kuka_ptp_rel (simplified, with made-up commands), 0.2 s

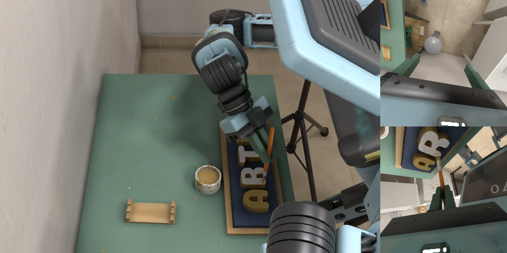R joints 108 26 -68 118 -63 76 135, 320 21 134, -51 51 -70, -72 -70 1, 9. L joints 35 123 19 94 125 -105 14, 395 477 330, 0 0 -100, 0 100 0, 110. Torso joints 299. Base. Camera 525 749 1016, -3 -68 -73, -100 2 2

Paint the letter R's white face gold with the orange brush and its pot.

R: PTP_REL {A1 -0.06, A2 -0.01, A3 -0.06, A4 -0.04, A5 -0.06, A6 -0.02, A7 -0.07}
R: GRIP(0.0)
L: PTP_REL {A1 -0.06, A2 0.01, A3 0.01, A4 -0.05, A5 0.00, A6 0.02, A7 -0.03}
